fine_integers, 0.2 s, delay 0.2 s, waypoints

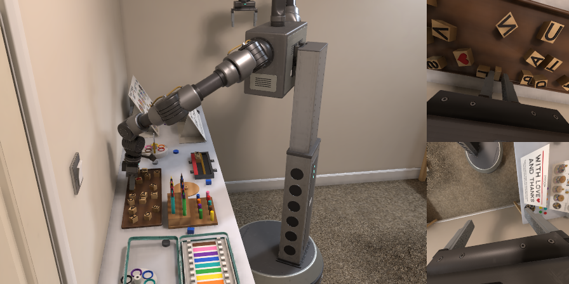R 342 -352 1389, 0 0 -100, 84 54 0, 110. L 505 535 816, 10 6 -99, -52 85 0, 18. Base. Camera -449 1698 1706, 39 -82 -42, -90 -43 -1
34231,-35193,138923,15134,27504,-61,11000,50482,53472,81561,-8194,29110,525,1771,0,0,0

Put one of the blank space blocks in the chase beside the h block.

34234,-35156,138933,15135,27506,-62,11000,50492,53480,80443,-8053,29146,521,0,40,3,-7
